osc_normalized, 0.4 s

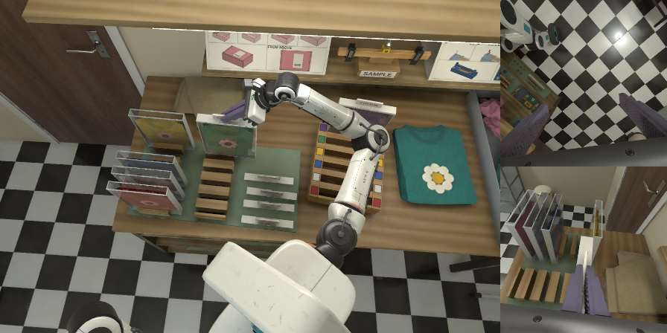R 543 -336 346, 57 40 -72, 57 -82 0, 5. L 260 529 332, 8 -6 -100, -7 100 -6, 128. Base. Camera 109 22 1253, 26 -29 -92, -74 -67 -1

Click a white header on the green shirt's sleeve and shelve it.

[-0.408, -0.452, 0.002, -0.006, 0.000, -0.025, 1.00, 0.000, 0.000, 0.000, 0.000, 0.000, 0.000, -1.00, 0.000, 0.000, 0.000]
